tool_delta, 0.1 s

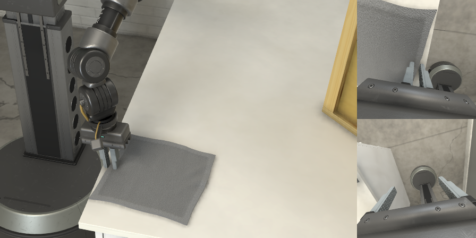R -526 793 1258, 0 100 0, -98 0 20, 110. L -127 1052 1069, 11 99 -3, -95 11 30, 14. Camera 1986, 3 64 76, 100 -4 0

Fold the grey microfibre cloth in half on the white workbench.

R502495501500500500500 L500491506501500500486
